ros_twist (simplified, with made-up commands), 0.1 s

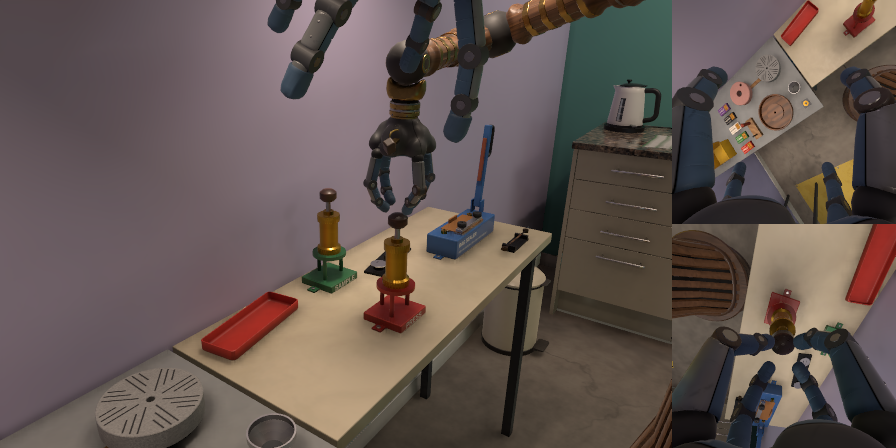R 549 -20 273, 3 0 -100, 80 -60 2, 45, tips 0 -32 178, 32 0 178, -1 32 178, -32 0 178. L 398 474 586, 43 -4 -90, -7 -100 1, 195, tips 0 110 179, 110 0 179, 0 -110 179, -110 0 179. Base. Camera 169 958 627, 44 -82 -36, -88 -47 -1

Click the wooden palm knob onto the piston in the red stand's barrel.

right_twist: {linear: {x: 0.009, y: -0.194, z: 0.012}, angular: {x: 0.04, y: -0.83, z: 0.00}}
right_gripper: {position: 0.061}
right_thumb: {thumb_x: 0.000, thumb_y: 0.000, thumb_z: 0.000}
right_index: {index_x: 0.000, index_y: 0.000, index_z: 0.000}
right_middle: {middle_x: 0.000, middle_y: 0.000, middle_z: 0.000}
right_ring: {ring_x: 0.000, ring_y: 0.000, ring_z: 0.000}
left_twist: {linear: {x: 0.000, y: 0.000, z: 0.000}, angular: {x: 0.00, y: 0.00, z: 0.00}}
left_gripper: {position: 0.195}
left_thumb: {thumb_x: 0.000, thumb_y: 0.000, thumb_z: 0.000}
left_index: {index_x: 0.000, index_y: 0.000, index_z: 0.000}
left_middle: {middle_x: 0.000, middle_y: 0.000, middle_z: 0.000}
left_ring: {ring_x: 0.000, ring_y: 0.000, ring_z: 0.000}
cmd_vel: {linear: {x: 0.000, y: 0.000}, angular: {z: 0.00}}
